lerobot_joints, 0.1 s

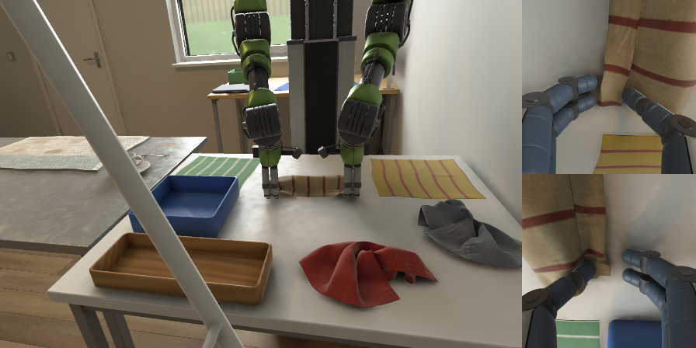R joints -14 18 47 8 -106 10, 428 -116 23, -5 0 -100, 100 6 -5, 26, tips 0 -22 145, 12 21 146, -12 21 147. L joints -17 15 50 14 -106 19, 411 93 23, -5 0 -100, -100 -6 5, 26, tips 0 22 145, 12 -21 146, -12 -21 147. Torso joints 810. Base. Camera 1228 40 451, -88 -21 -42, -19 98 -7
{"right_j1.pos": -14.3, "right_j2.pos": 17.6, "right_j3.pos": 46.7, "right_j4.pos": 7.8, "right_j5.pos": -106.3, "right_j6.pos": 10.2, "right_grip.pos": 21, "right_thumb_x.pos": 0.0, "right_thumb_y.pos": -22.1, "right_thumb_z.pos": 145.3, "right_index_x.pos": 11.5, "right_index_y.pos": 21.4, "right_index_z.pos": 146.3, "right_middle_x.pos": -11.5, "right_middle_y.pos": 21.2, "right_middle_z.pos": 146.5, "left_j1.pos": -16.7, "left_j2.pos": 15.0, "left_j3.pos": 50.5, "left_j4.pos": 14.0, "left_j5.pos": -106.1, "left_j6.pos": 19.2, "left_grip.pos": 21, "left_thumb_x.pos": 0.0, "left_thumb_y.pos": 22.3, "left_thumb_z.pos": 145.2, "left_index_x.pos": 11.5, "left_index_y.pos": -20.7, "left_index_z.pos": 146.4, "left_middle_x.pos": -11.5, "left_middle_y.pos": -21.3, "left_middle_z.pos": 146.7, "t1.pos": 810.0, "forward.pos": 0.0, "left.pos": 0.0, "turn_left.pos": 0.0}

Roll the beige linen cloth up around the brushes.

{"right_j1.pos": -14.4, "right_j2.pos": 18.8, "right_j3.pos": 44.8, "right_j4.pos": 7.5, "right_j5.pos": -105.2, "right_j6.pos": 10.4, "right_grip.pos": 21, "right_thumb_x.pos": 0.0, "right_thumb_y.pos": -22.1, "right_thumb_z.pos": 145.3, "right_index_x.pos": 11.5, "right_index_y.pos": 21.9, "right_index_z.pos": 146.7, "right_middle_x.pos": -11.5, "right_middle_y.pos": 20.8, "right_middle_z.pos": 146.4, "left_j1.pos": -16.4, "left_j2.pos": 16.4, "left_j3.pos": 48.3, "left_j4.pos": 13.8, "left_j5.pos": -104.7, "left_j6.pos": 18.5, "left_grip.pos": 21, "left_thumb_x.pos": 0.0, "left_thumb_y.pos": 22.4, "left_thumb_z.pos": 145.2, "left_index_x.pos": 11.5, "left_index_y.pos": -20.8, "left_index_z.pos": 146.3, "left_middle_x.pos": -11.5, "left_middle_y.pos": -21.7, "left_middle_z.pos": 146.7, "t1.pos": 810.0, "forward.pos": -0.1, "left.pos": 0.0, "turn_left.pos": 0.0}
